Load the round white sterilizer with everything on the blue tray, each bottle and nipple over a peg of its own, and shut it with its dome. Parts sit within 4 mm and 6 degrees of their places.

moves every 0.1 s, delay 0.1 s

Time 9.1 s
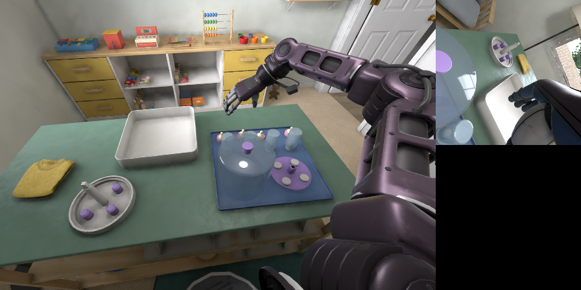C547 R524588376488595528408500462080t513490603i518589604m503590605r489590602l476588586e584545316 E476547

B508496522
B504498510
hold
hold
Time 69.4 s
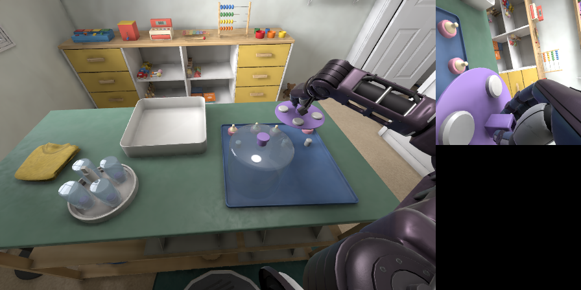C547 R572587379544587522455500589016t514527603i518556605m503556605r489551602l477552592e605555297 E476547

R448495521501489500500
R446494514500488500500e474494527
R445494508500488500500e475492524
R444494503501488500500
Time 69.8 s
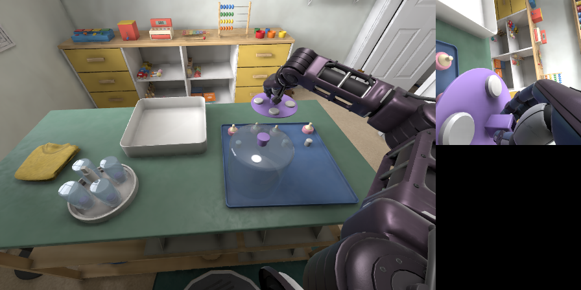C547 R551585389540587529441501581016t513527604i518556605m503556605r489551602l477552592e594555310 E476547

R443494498501488500500
R444494495501488500500
R444495491500487500500
R445495489500487500500
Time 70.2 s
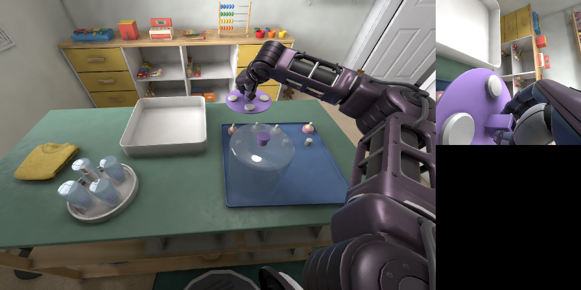C547 R527582389535587536428500569016t513527604i518556605m503556605r489551602l477552592e583552319 E476547

R445496486500487500500
R446497483500488500500
R447497481500488501500e473492512
R447497479500488501500
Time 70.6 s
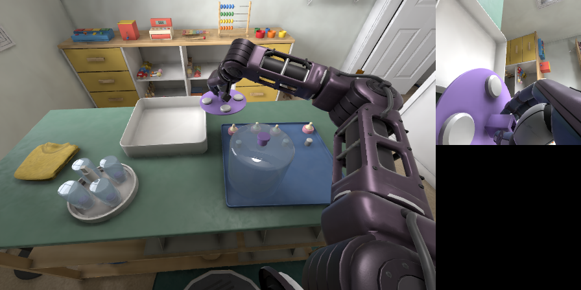C547 R505580384528587542416501555016t513527604i518555605m503556605r489551602l477552592e572552325 E476547

R448497477500488500500
R448498475500488500500
R449499475500488500500
R450500474500488501500
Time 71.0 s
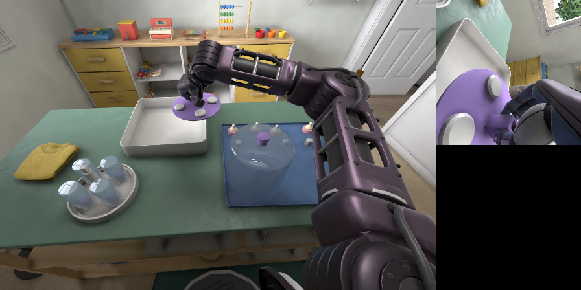C547 R483579375520587545408501540016t513527604i518555605m503556605r489551602l477552592e559550330 E476547

R451501472501488501500e469494505
R452502470501488500500
R452502469500489500500
R452504469500489500500
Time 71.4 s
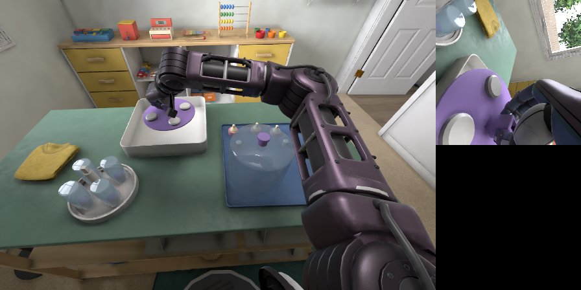C547 R462579364512586549403500524016t513527604i518555605m503556605r489551602l477552592e546550332 E476547

R453505468500490500500
R454506467500490500500
R454507465500490501500
R455508465500490501500e462498493
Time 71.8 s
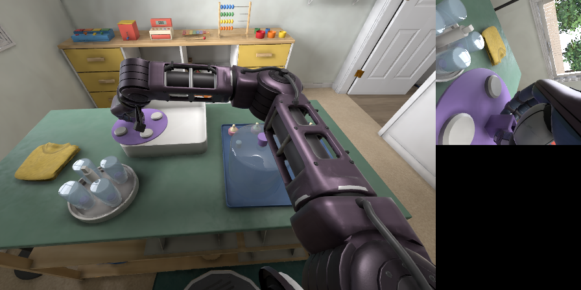C547 R443581351505587550400501509016t513527604i518555605m503556605r489551602l477552592e530550332 E476547

R456509464500491500500
R457510464500492500500
R459513463500492501500
R461515464500492501500
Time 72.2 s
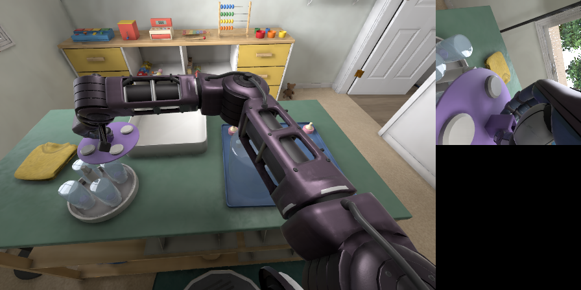C547 R425584337499587550400501496016t513527604i518555605m503556605r489551602l477552592e514551328 E476547

R470513471500494500500
R485507485
R496502495
hold
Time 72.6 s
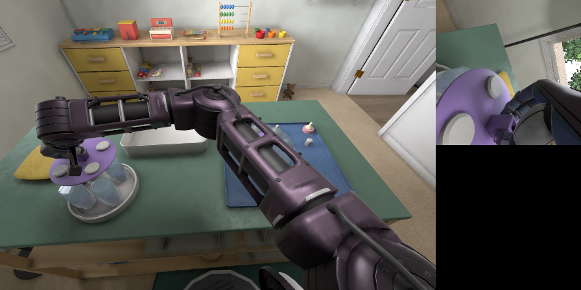C547 R413589326495587549401501488016t513527604i518555605m503556605r489551602l477552592e503554323 E476547

hold
hold
hold
R501500499
R501500498
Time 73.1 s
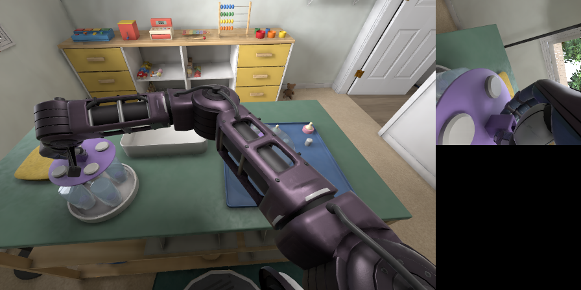C547 R413589326494587549401500488016t513527604i518555605m503556605r489551602l477552592e503554323 E476547

R501500498
hold
hold
R495506494
R491511489501499500500
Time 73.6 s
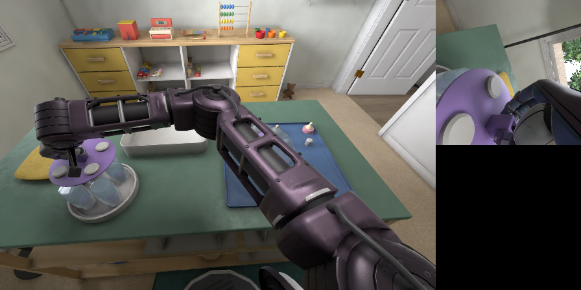C547 R413589326494587549401500488016t513527604i518555605m503556605r489551602l477552592e503554323 E476547

R492509491
R496504495
hold
hold
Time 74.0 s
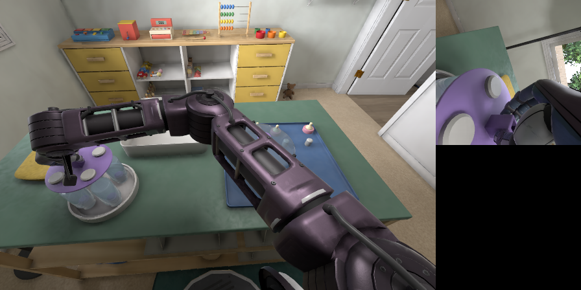C547 R410592323494587550401501487016t513527604i518555605m503556605r489551602l477552592e500556322 E476547

hold
R502502501499499502500
R503505502498498503500
R502507502
R500508499
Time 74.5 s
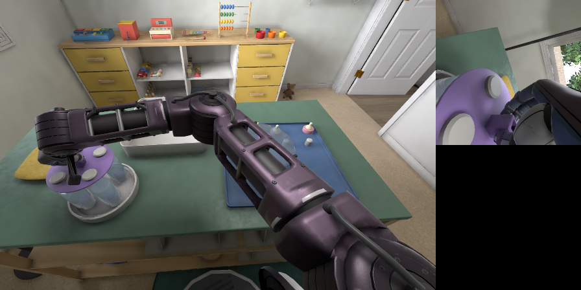C547 R411593324492587548401498486016t513527604i518555605m503556605r489551602l477552592e502557323 E476547

R500509498
R500510498
R500511499e500499500
R500511500
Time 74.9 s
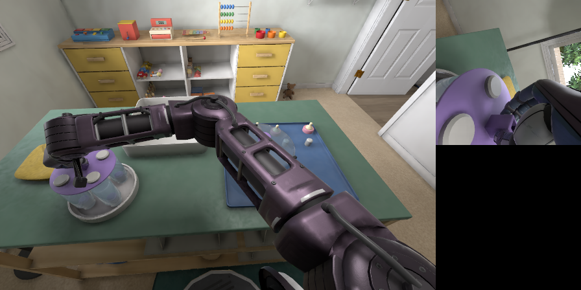C547 R411596323491587548401498485016t513527604i518555605m503556605r489551602l477552592e502560323 E476547

R500507499
hold
hold
hold
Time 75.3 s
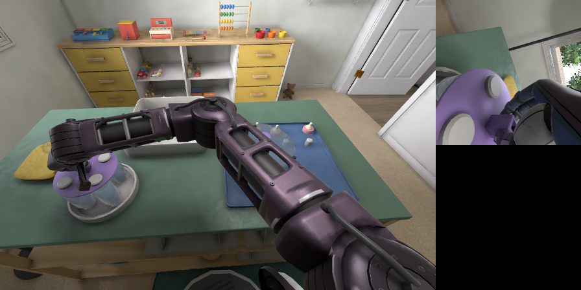C547 R411599324491587548401498486016t513527604i518555605m503556605r489551602l477552592e502560323 E476547

R500501499t501512496i499491497m500495498
Rt501500500i500499500m500499500
Rt500498500i500502500m500502500r500502500l500502500
Rt500497500i500504500m500504500r500505500l500505500
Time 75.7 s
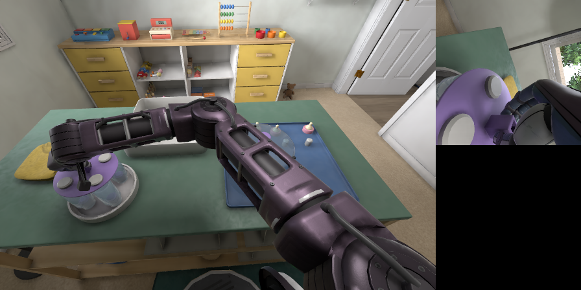C547 R411599324491587548401498486019t513525604i518556605m503556605r489551602l477552592e502560323 E476547

Rt500489500i500511500m500509500r500512500l500514500
Rt500481500i500515500m500514500r500517500l500515500
Rt500486500i500510500m500511500l500512500
Rt500493500r500509500l501506500
